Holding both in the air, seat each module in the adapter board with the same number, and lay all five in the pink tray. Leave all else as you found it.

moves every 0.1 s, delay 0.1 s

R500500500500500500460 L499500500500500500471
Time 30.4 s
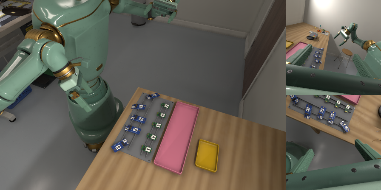C548 R448637364541590486519477405110e367624348 L514602460458507410410487541110e513641562

R501500500500501500460 L498502496501500499500
R504500499501502499460 L497507489
R508500498501502499462 L494514477502500498500
R513500498501503499500 L490522464504499497500
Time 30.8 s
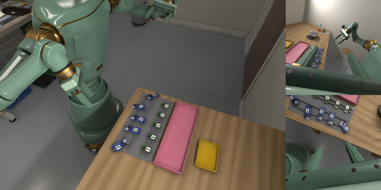C548 R450638363541590486517477404034e368622348 L513606455458510410410488541081e514642558

R516500497501504499500 L488526458504499497500
R516500496501504498500 L487528456504499497500
R516500497501503498500 L488528456504499496500
R517501497502503498500 L488528456504499496500
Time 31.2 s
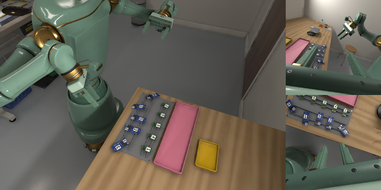C548 R458638361542590485511479403034e372618346 L507619434459518411409490540081e517645546

R517501497502504499500 L488528457504499497500
R517500498501504499500 L488528456504498497500
R517500498501503498500 L488528457504498496500
R516500497501503498500 L488529457504499496500
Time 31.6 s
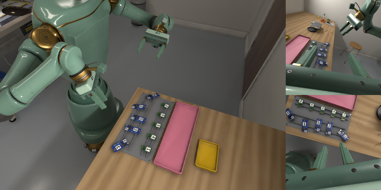C548 R464639360543589485505481402034e382624344 L503630417461524411408492538081e518647531

R516501496501504498500 L488529457504499497500
R516501497501504499500 L488529457504499497500
R516500498501504499500 L488529457504499496500
R516500497501504498500 L488529457504498496500
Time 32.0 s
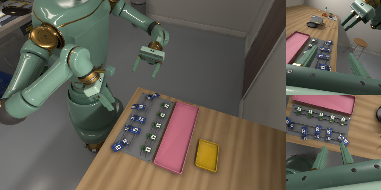C548 R472639359543589484499483402034e390627344 L497645396463532413407495538081e516649514

R516501497501503498500 L488529457504498497500
R516500497501504498500 L488530457504499497500
R516501497501504499500 L489531459504499496500
R516500497501504499500 L489532459504498496500
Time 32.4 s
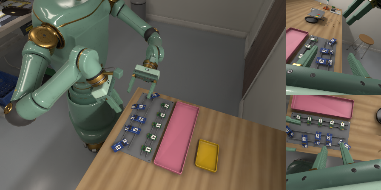C548 R479640357544588483493484401034e397629345 L492656380465538414407497537081e510649498

R516501498501503499500 L489533459505498496500
R516500497501503498500 L490533460505499497500
R513500498501503498500 L492530469504499497500
R509500499501503498500e509506503 L495523481503499497500
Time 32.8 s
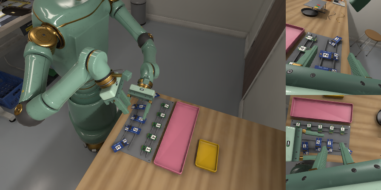C548 R485640356544588482488486402034e403631345 L488670364468545417407499536081e500647481

R504499500501502499500e506505502 L498513492
R501499500e502502501
hold
hold
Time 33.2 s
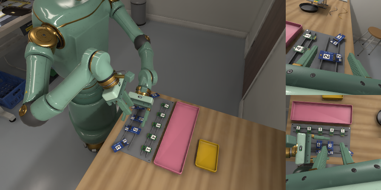C548 R487640355545588482486487402034e405632346 L487673362469547417406500535081e498647479

hold
L500500500
hold
L500502500
L501504499500499499500
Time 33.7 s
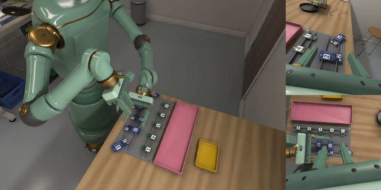C548 R487640355545588482486487402034e405632346 L487674362469547417406500535081e498647479

L501508499
L501511500
L501512500
L501511500
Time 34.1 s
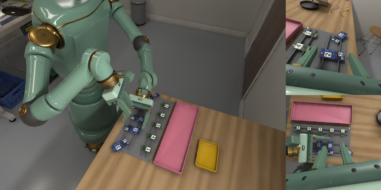C548 R487640355545588482486487402034e405632346 L488678361470547417406500534081e496649478

L500508500
L499505501
hold
hold
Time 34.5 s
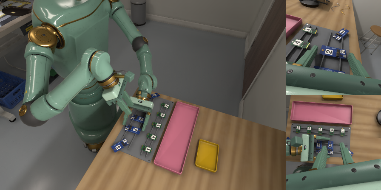C548 R487640355545588482486487402034e405632346 L488681361470547417406501534081e495650478

L500499500500500500476
hold
hold
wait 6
L499499501
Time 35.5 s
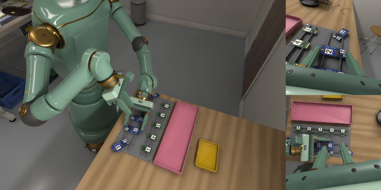C548 R487640355545588482486487402034e405632346 L488681361470547417406500534069e495650478

hold
hold
L500499500
L500495500
L501490501
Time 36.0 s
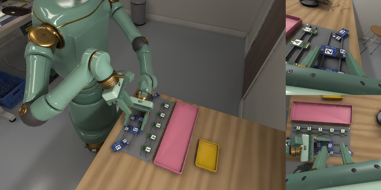C548 R487640355545588483486487402034e405632346 L488680361470547417406500534069e495649478

L506485507
R501500501 L515482513500499500500
R506503506500502500500 L527482522e520500521
R512506512501504499500 L535485530500499500500e522501528
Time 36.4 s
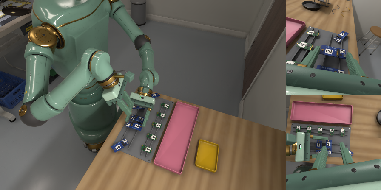C548 R487641356545588482486487402034e406632346 L492674365471547417406501533069e502648484

R522512520502505498500 L540488533
R531517527502506498500 L541489534500499501500
R534520530502507498500 L541491534
R535521532502507498500 L542492534500499500500
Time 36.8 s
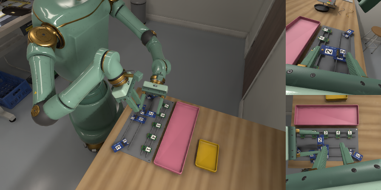C548 R498647365545587481478490403034e418637351 L509669379472547416405500531069e511647497

R535522532502507498500e535518524 L542493535
R534522531502507498500e533519526 L540495534499499500500
R533523530502507497500e530518528 L541495534499498500500
R533524529502506497500 L541496534
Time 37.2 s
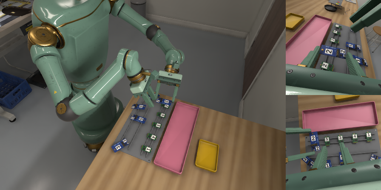C548 R513657378545587479467494406034e433644362 L528667394474546415405500530069e516646508

R532526529502506497500 L541495534500499500500
R529528527502507498500 L539496532
R520524518502506498500 L529497524500499500500
R510517509502504498500 L519498515
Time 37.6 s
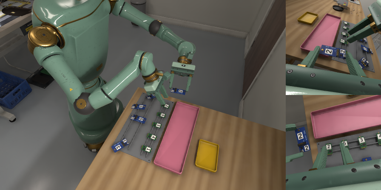C548 R526668390545586477458498409034e442649373 L545665408475546415404500528069e520642515

R503509503501502498500 L508499507
hold
hold
L499499500500499500500
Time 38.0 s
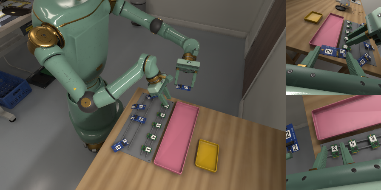C548 R528672391546586477456500410034e442651374 L548665411476546415404500528069e520642516

hold
hold
hold
L500500500
R499499500
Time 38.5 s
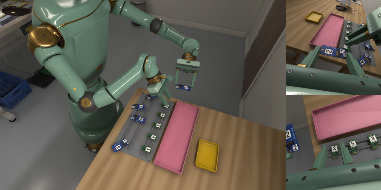C548 R528672391546586477456500410034e442651374 L548665411476546415404500527069e520642516

hold
R499499500
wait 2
R499502501
R499505501
R499509501
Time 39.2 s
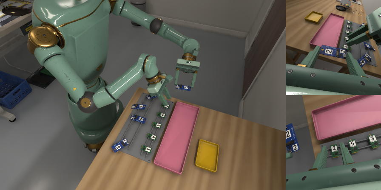C548 R528672391546586477456500410034e441651374 L548665410476546415404500527069e520642516

R500512501
R500514501
R499515501
R499511500
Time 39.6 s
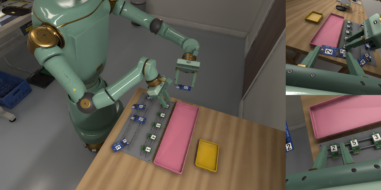C548 R528678392546586477456500410034e440653375 L549665410476546415404500527069e520642516

R499506500
R500502500
hold
hold
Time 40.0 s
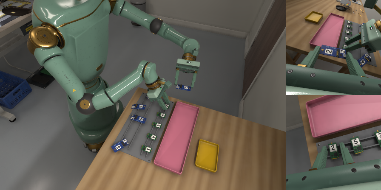C548 R528681392546586477456500410034e439654375 L548665410476546415404500527069e520642516

R499499501500500500476
hold
hold
hold
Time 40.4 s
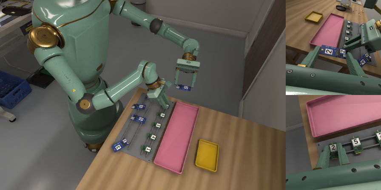C548 R528681392546586477456500410021e439654375 L548665410476546415404500527069e520642516

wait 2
R500495500
R500489500 L499499499
R500481499499497497500 L496499493500499500500
R500473495499494494500 L491500485500498499500
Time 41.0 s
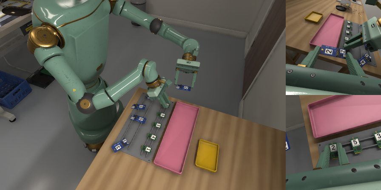C548 R528676392548585477458500409021e440653374 L548665409477546414404500526069e520642515

R501466486498492492500 L484500472500497499500
R502461476498490490500 L479500461500496500500
R502464467498489489500e481491477 L477500457500495500500
R502471460497489489500e476494478 L477500457500495500500
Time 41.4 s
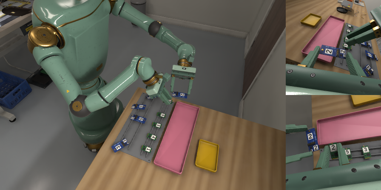C548 R529661382562577483471502404021e434648365 L540666394481547414402500521069e517643506

R502480456497489489500e472496479 L477500456500495500500
R501490456498490489500 L477500456500495499500
R501499467498491490500 L476501456499495499500
R501506482498493492500 L477500458499495500500
